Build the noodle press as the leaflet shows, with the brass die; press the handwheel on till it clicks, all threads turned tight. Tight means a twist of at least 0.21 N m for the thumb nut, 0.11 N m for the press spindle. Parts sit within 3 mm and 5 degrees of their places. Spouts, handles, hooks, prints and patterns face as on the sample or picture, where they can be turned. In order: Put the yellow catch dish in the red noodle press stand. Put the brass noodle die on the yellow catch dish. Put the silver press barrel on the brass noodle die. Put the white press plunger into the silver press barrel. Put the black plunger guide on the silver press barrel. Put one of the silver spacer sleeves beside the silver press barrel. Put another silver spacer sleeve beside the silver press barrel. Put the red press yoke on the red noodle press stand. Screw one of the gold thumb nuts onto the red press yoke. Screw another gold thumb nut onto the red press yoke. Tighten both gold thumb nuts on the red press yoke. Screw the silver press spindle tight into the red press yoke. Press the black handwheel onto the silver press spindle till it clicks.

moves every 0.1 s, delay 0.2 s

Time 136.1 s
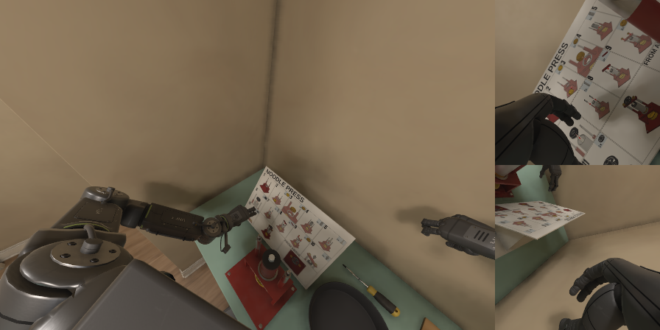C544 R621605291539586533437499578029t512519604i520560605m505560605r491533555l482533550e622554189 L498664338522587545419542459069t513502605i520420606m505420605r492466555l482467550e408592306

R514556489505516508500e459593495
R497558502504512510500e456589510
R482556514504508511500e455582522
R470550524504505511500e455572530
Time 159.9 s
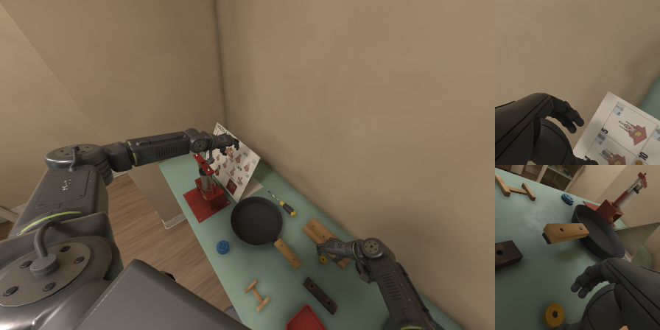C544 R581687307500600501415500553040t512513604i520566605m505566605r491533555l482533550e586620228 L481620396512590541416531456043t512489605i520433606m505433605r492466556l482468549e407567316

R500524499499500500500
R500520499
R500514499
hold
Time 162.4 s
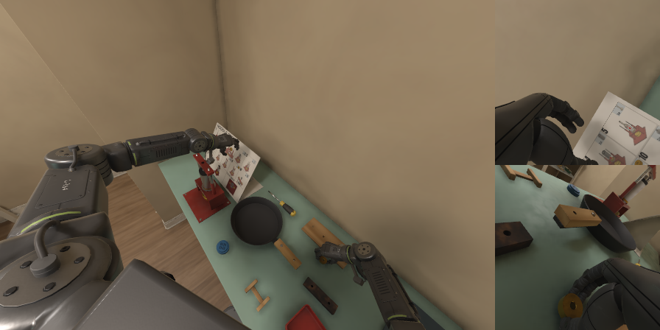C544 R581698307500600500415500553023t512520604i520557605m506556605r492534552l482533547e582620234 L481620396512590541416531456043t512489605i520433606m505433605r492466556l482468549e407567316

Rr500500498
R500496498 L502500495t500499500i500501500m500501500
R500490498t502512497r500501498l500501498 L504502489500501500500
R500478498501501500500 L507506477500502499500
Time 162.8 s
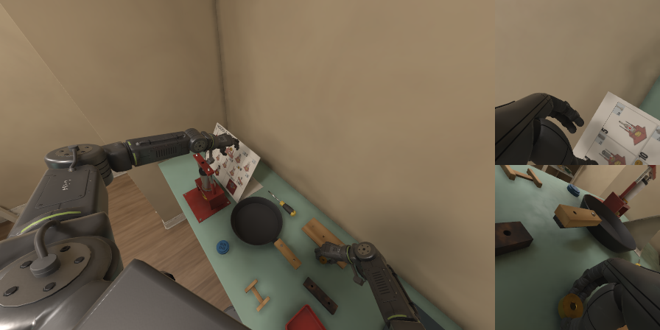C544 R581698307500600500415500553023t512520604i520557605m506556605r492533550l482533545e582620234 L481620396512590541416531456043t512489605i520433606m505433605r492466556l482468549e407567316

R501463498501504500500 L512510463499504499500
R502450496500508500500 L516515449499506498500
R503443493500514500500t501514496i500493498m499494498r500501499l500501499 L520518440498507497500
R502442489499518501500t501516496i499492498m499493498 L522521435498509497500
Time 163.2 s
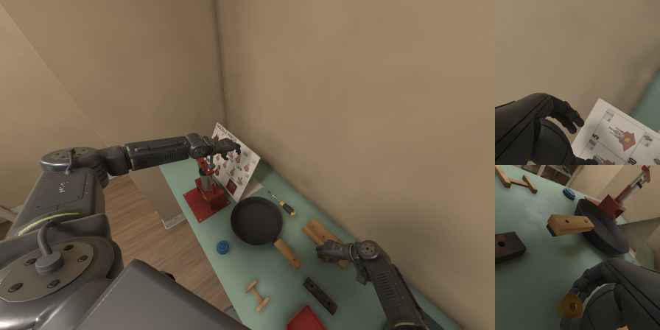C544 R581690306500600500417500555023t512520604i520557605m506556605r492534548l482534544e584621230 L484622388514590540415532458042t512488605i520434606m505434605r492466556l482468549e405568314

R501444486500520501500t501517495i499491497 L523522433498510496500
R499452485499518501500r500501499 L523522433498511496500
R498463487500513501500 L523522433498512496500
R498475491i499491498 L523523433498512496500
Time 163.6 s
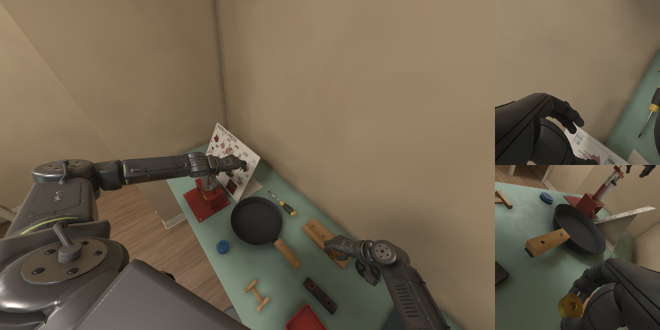C544 R582672304500600500429500570022t512521604i520557605m505555605r492535547l482535543e589620218 L491629368521591537412534466042t512488605i520434606m505434605r492466556l482468549e401572309

L524523433497513496500
L524523434497514495500
L524523434498515495500
L523523434498516495500
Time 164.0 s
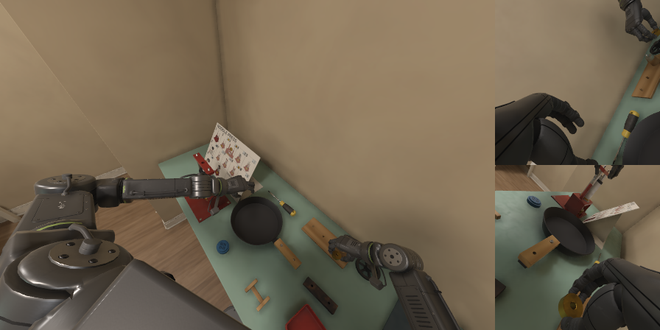C544 R581664301500600500435500576022t512521604i520557605m505556605r492536547l482535543e590620212 L499637347529590531410537477042t512488605i520434606m505434605r492466556l482468549e399579305

L523523434498516496500
L522524434498517496500
L523524434499517496500
L522524434499518496500
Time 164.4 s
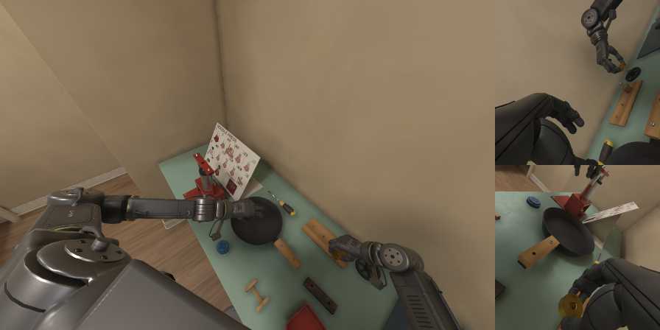C544 R581664301499600500435500576022t512521604i520557605m505556605r492536547l482535543e590620212 L507644325539589523409541492042t512488605i520434606m505434605r492466556l482468549e400587301

L522524434499518497500
L521524434499518498500
Rt502516496m500492497 L520524434500517499500
L520524433501517500500
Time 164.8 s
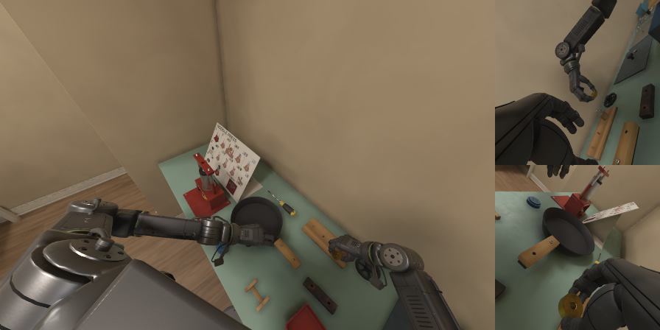C544 R581664301499600500435500576022t512521604i520557605m505556605r492536547l482535543e590620212 L514653304546588514411545510042t512488605i520434606m505434605r492466556l482468549e404595299

L519524433501517502500
L518524433501516503500
L517524433502515505500
L516524432502514507500
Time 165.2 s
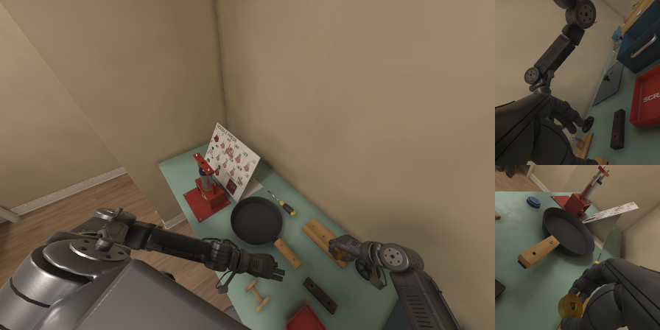C544 R581664301499600500435500576022t512521604i520557605m505555605r492536547l482535543e590620212 L521661283547588506414544527042t512488605i520434606m505434605r492466556l482468549e411604298

L515525432503513510500
L515525432502512513500e543527492
L513526432503511517500
L512525436502510520500
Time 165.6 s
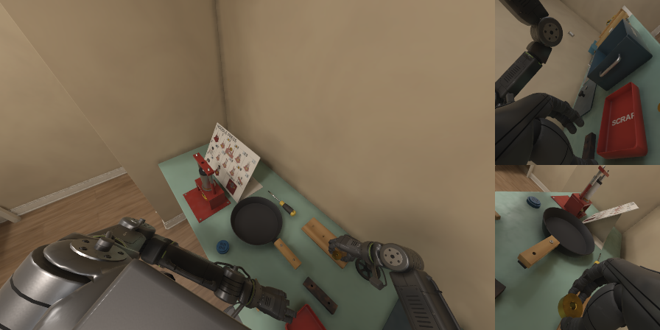C544 R581664301499600500435500576022t512521604i520557605m505555605r492536547l482535543e590620212 L526669261541591502416537541042t512488605i520434606m505434605r492466556l482468549e421613295

L510524442502508522500
L508522453501506523500
L506520464500504523500
L504519477499503519500
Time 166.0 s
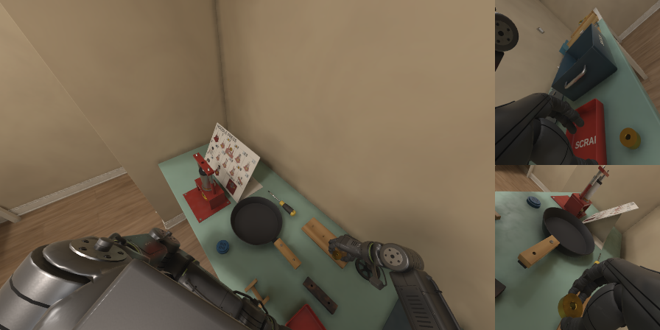C544 R581664301499600500435500576022t512521604i520557605m505555605r492536547l482535543e590619212 L529678241520598501415517550042t512488605i520434606m505434605r492466556l482468549e437621291

L502518488
L500515495
hold
L498504499
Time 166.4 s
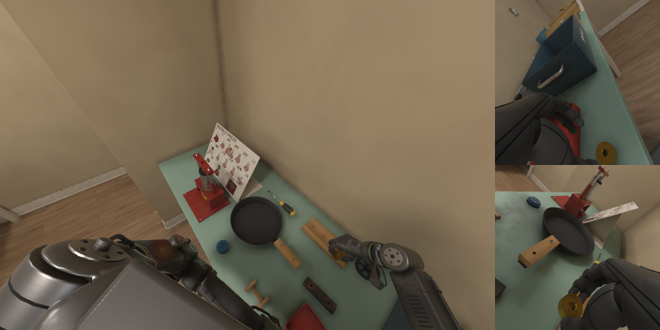C544 R581664301499600500435500576022t512521604i520557605m505555605r492536547l482535543e590620212 L530685234501600500415501553042t512488605i520434606m505434605r492466556l482468549e450625288

hold
hold
hold
hold
hold
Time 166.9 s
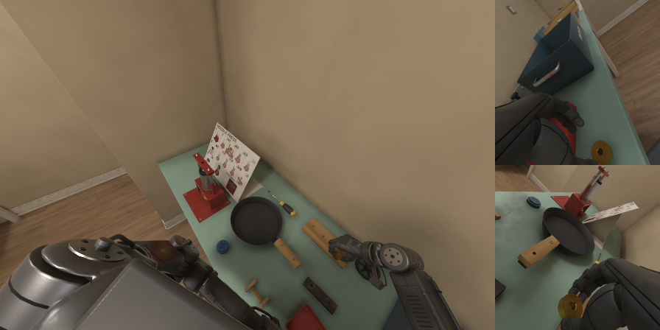C544 R581664301499600500435500576022t512521604i520557605m505555605r492536547l482535543e590620212 L530686233500600500415500553042t512488605i520434606m505434605r492466556l482468549e451625287

R498498500 L499500500
R497498500 L498500500
Rt503517495i498490497
L498500500
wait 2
L499507500
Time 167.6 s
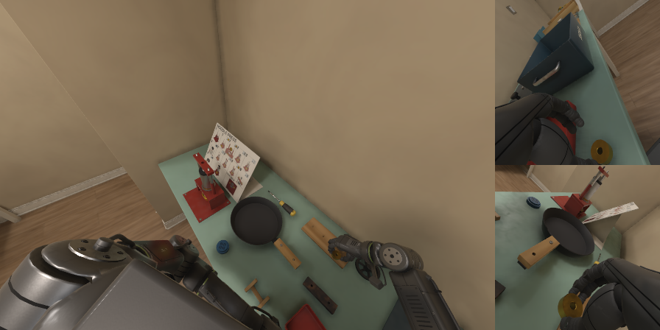C544 R581664302499600500435500576022t513521604i519557605m505555605r492536547l482535543e590620212 L529687234500600500415500553042t512488605i520434606m505434605r492466556l482468549e451625287

L498514500
L498521499
L498524499500500501500
L498524499
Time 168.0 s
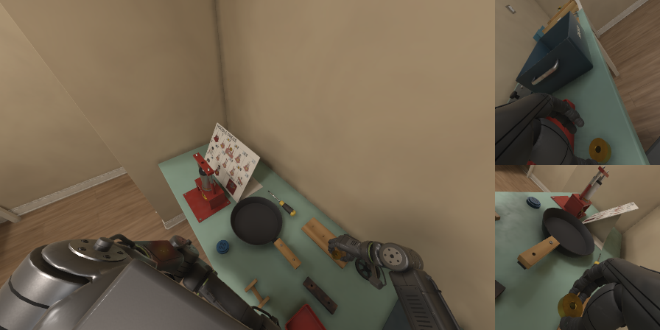C544 R581664302499600500435500576022t513521604i519557605m505555605r492536547l482535543e590620212 L529688234500600500415500553042t512488605i520434606m505434605r492466556l482468549e451625287

L498521500
Rt501516496 L499514500
hold
hold
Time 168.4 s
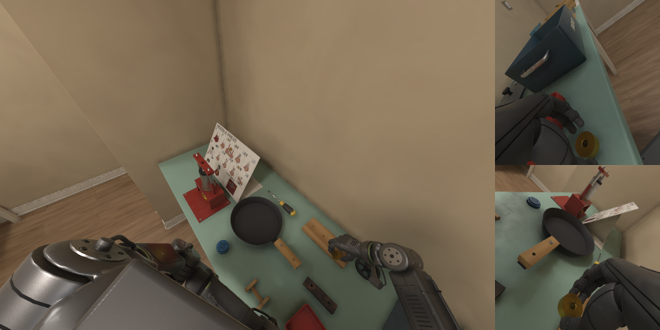C544 R581664302499600500435500576022t513521604i519557605m505555605r492536547l482535543e590620213 L529696234499600500415499553042t512488605i520434606m505434605r492466556l482468549e452626285

hold
hold
Lt500497500i500503500m500503500
Lt500495500i500505500m500505500
Li500506500m500505500
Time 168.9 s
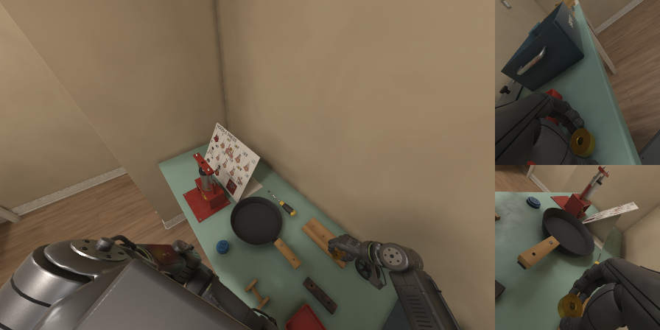C544 R581664302499600500435500576022t513520604i519556605m505555605r492536547l482535543e590620212 L529698234499600500415499553041t513488605i520434606m505434605r492466556l482468549e452626284

Rt500517495 Lt500495500i500506500m500505500
Lt500495500i500506500m501505500
Lt500495500i500506500m501505500
Lt500494500i500506500m500505500
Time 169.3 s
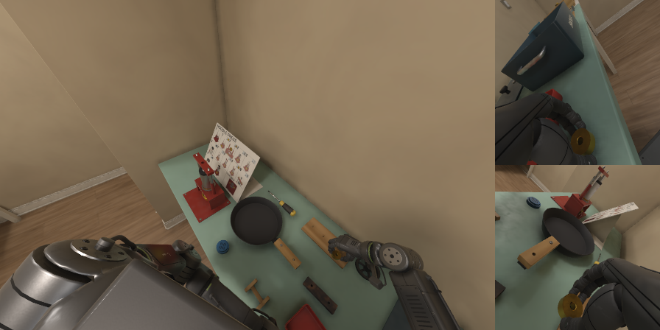C544 R581664302499600500435500576022t512521604i519556605m505555605r492536547l482535543e590620212 L529698234499600500415499553029t513482605i520441606m505440605r492466556l482468549e452626284

Lt500496499i500503499m500501499
Lt501489497i499505498m500504498r500500498l500499499
Lt502482494i498508497m500507497l500500498
Lt502480494i498509497m499508497r500500497
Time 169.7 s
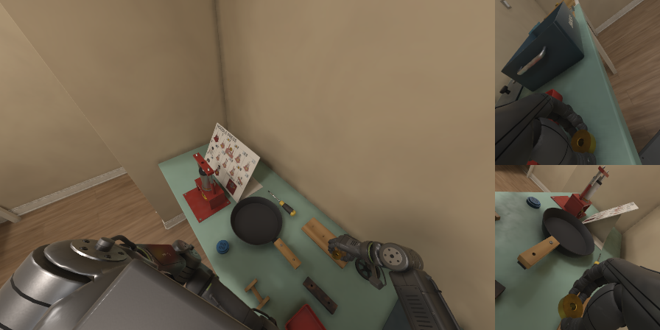C544 R581664302499600500435500576022t511521604i519556605m505555605r492536547l482535543e590620213 L529698234499600500415499553025t512481605i520444606m505443605r492466556l482468549e452626284

Li499510497m499509497l501500498
Li499511497r500500498l501499498
Lr500500498
Lr500500498l500500498
hold
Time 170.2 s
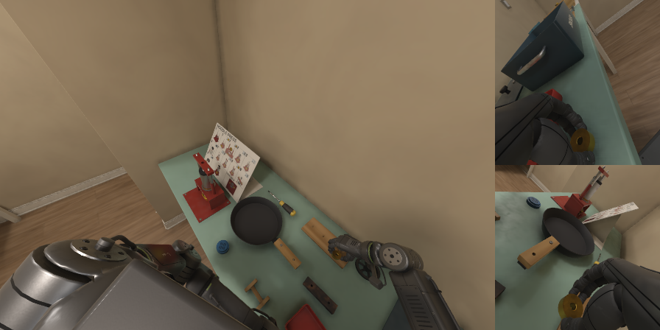C544 R581664302499600500435500576022t511521604i519556605m505555605r492536547l482535543e590620212 L529698234499600500415499553022t513479604i521444605m505444605r492466552l483467546e452626284

Lr500500498l500500498
L499496499
L499490499r500500498l500499499
L499478503
L500464509500498499500e492493515
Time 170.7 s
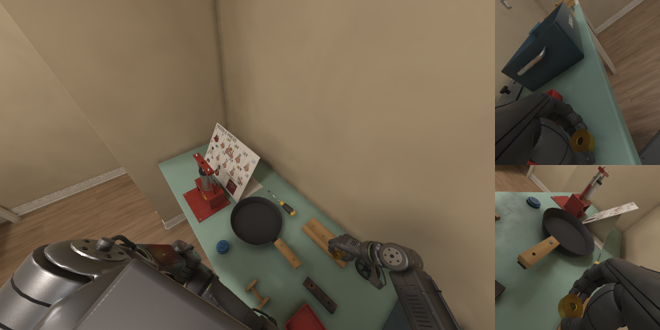C544 R581664302499600500435500576022t511521604i519556605m505555605r492536547l482535543e590620212 L529697234499600500415499553022t513479604i521444605m505444605r492466549l482467544e452626284

L500455521501495500500r499499499l500499499e490490523
L502453536501493500500
L503456549500492500500
L505460558500491500500
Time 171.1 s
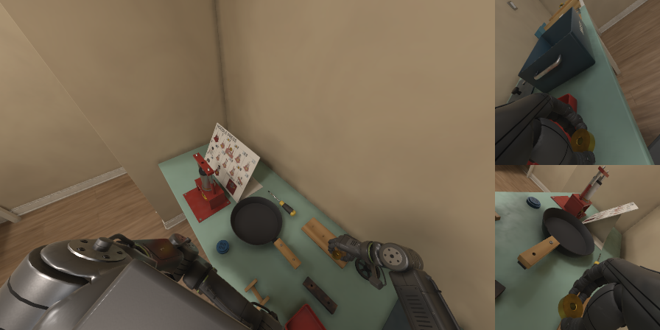C544 R581664302499600500435500576022t511521604i519556605m505555605r492536547l482535543e590620213 L529686238499600500413499550022t513479604i521444605m505444605r492465548l482466543e450624288

L507464562500490500500r500499499
L508467564500489500500
Rt503517496i500491498 L510469564500488500500
L511470565500487500500
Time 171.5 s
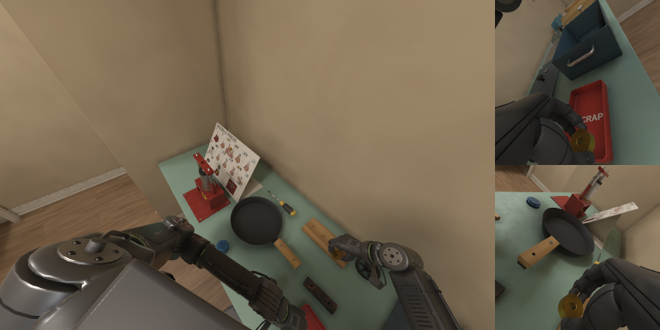C544 R581663302499600500435500576022t511521604i519556605m505555605r492536547l482535543e590620212 L531673256499600500409499541022t513479604i521444605m505444605r491465547l482465543e446618299

L512469564500485500500
L514468564500484500500
L514467563501482500500e501479521
L514466562501480500500
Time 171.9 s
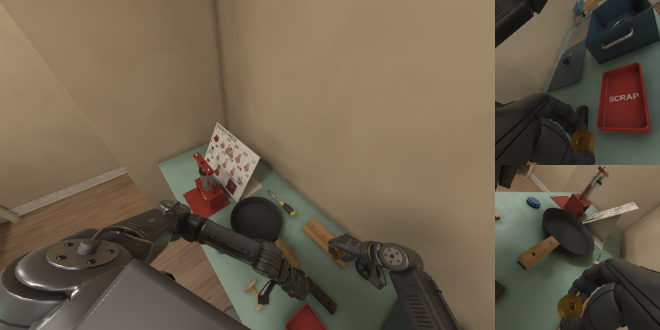C544 R581663301499600500435500576022t512521605i521556605m505555605r492536547l482535543e590620212 L535664277499600499404499527022t513479604i521444605m505444605r491464547l482465543e444611308

L514464561501478500500
L514463560500477500500
L513461560500477500500
L511460559501477500500
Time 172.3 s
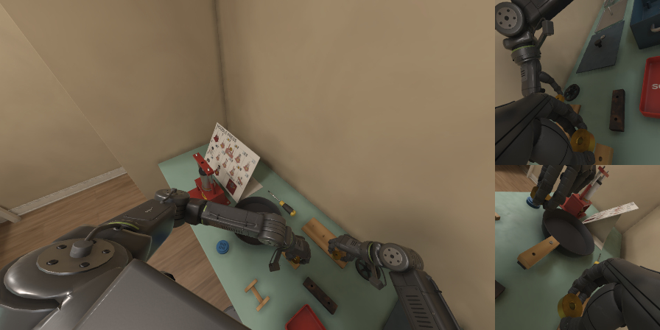C544 R581663301499600500435500576022t512521605i521556605m505555605r492536547l482535543e590620212 L540653298499600500400499504022t513479604i521444605m505444605r491464547l482465543e445605314

L510459559501477500500
L509458559501477499500
L507458559501479499500
L506458558501481500500e512477515
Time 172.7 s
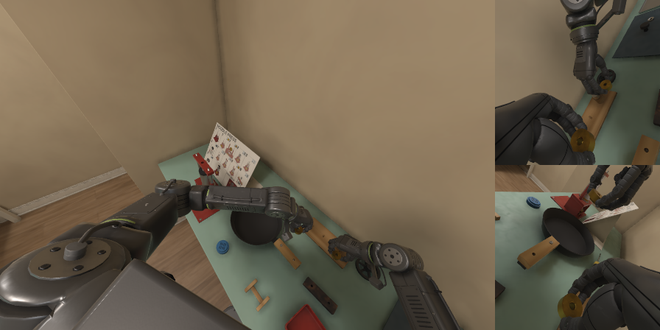C544 R581663301499600500435500576022t512521605i521556605m505555605r492536547l482535543e590620212 L544640317499600499402498479022t513479604i521444605m505444605r491464547l482465543e447600318

L505459557501483500500e513475515
L504461554500485500500
L503467547500488500500
L502475535500491500500
